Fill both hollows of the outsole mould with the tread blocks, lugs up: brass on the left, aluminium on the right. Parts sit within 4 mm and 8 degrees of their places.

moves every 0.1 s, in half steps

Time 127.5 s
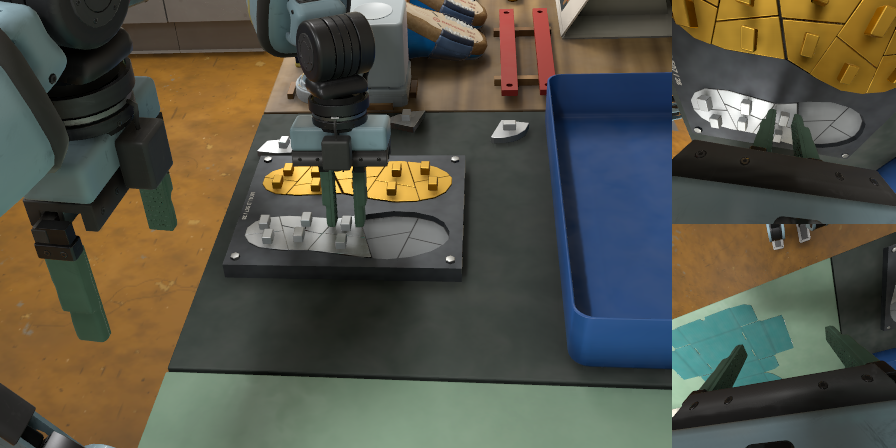C536 R454599373500600500523500597110e415567310 L487663471498598481599500486023e451598548

L500472500
L497456505e494478506
L489464525502502499500
L480482547504504501500
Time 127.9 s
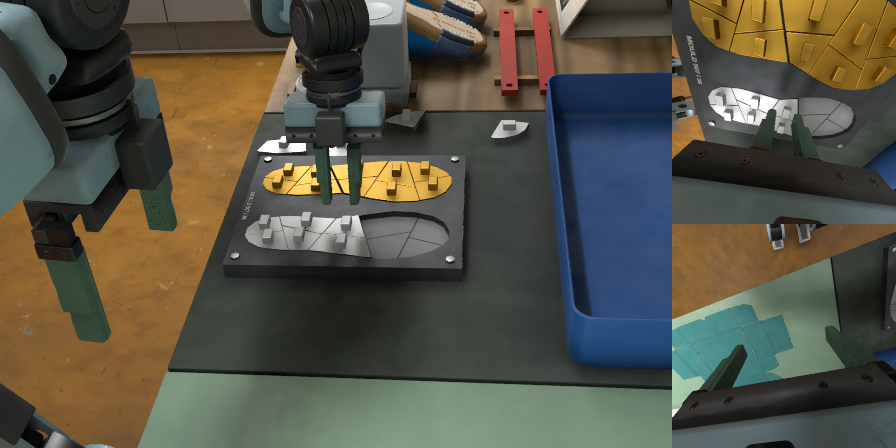C536 R454599373500600500523500597110e415567310 L485656475498598483599500485023e449595550

L472492573508504499500
L463494591510504499500
L461498597508506499500
L461504597508506499500
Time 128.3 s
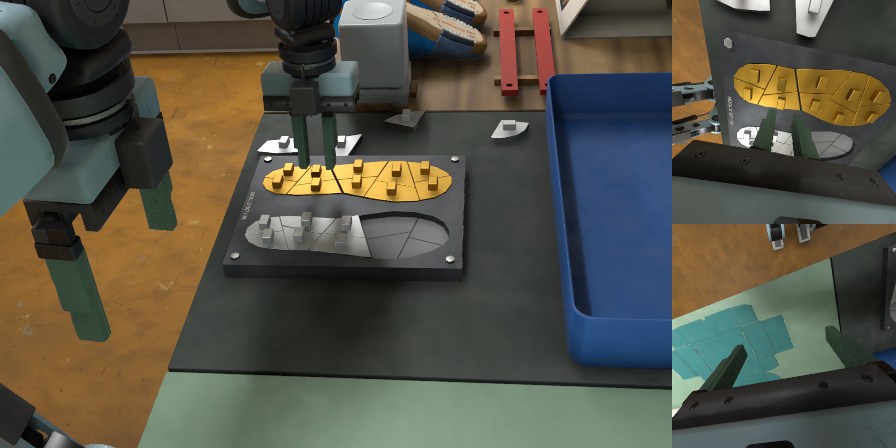C536 R454599373500600500523500597110e415567310 L478655494498599489598500481023e435596561

L461510597510506499500
L461514597510506499500
L460520596510506499500
L463524592510506499500
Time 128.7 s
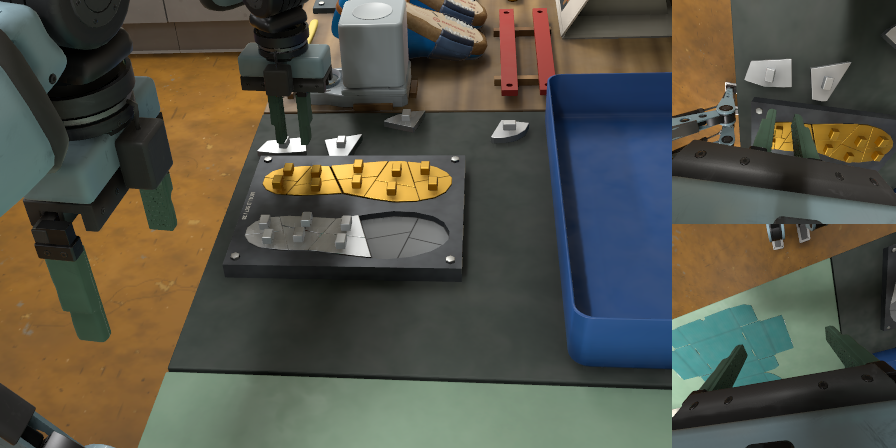C536 R454599373500600500523500597110e415567310 L469659515499600496597500477023e416598570

L471524577508504499500
L479518556506502498500e446508510
L488510527504502499500e472506503
L496502508e491502499
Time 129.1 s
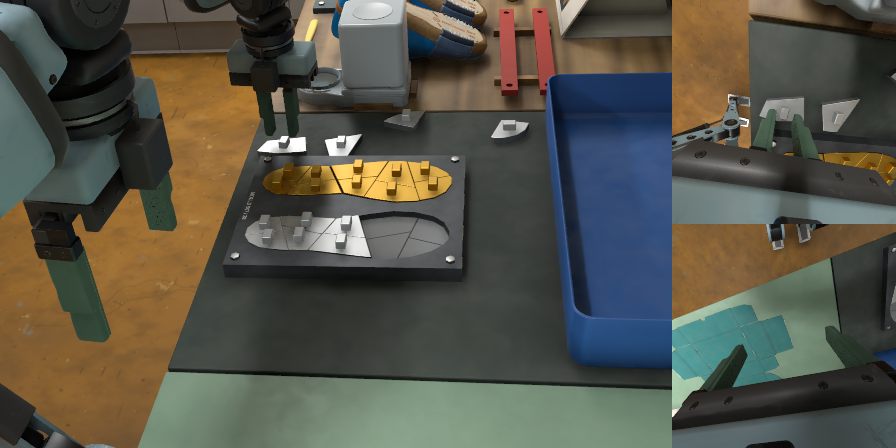C536 R453599373500600500523500597110e415567310 L465662525501600499597499475023e404600572

Le502500499
hold
hold
L500512500
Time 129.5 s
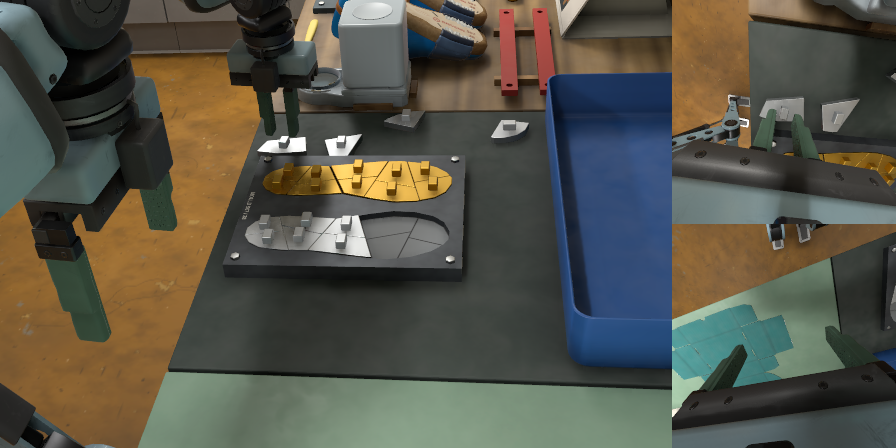C536 R454599373499600500523500597110e415567310 L466662525500600500597499475023e404600572

L500524500
L500524500
L500516500
hold
